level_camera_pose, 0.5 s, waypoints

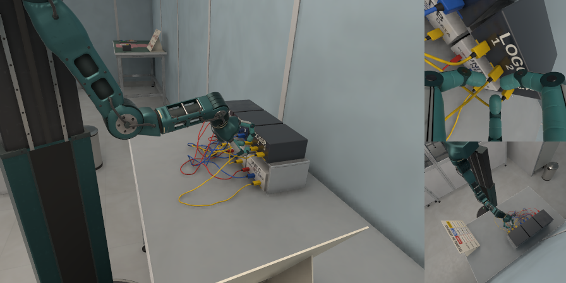R 144 441 922, 73 64 25, 58 -39 -71, 27, tips 0 -24 137, 14 8 135, -22 13 137. Base. Camera 596, 1 42 91, 100 -3 0
R536610481573564525558461429027t500500500i500500500m500500500 B500500500

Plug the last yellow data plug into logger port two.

R529599478573564525558461429029t500501500i505503501m502499499
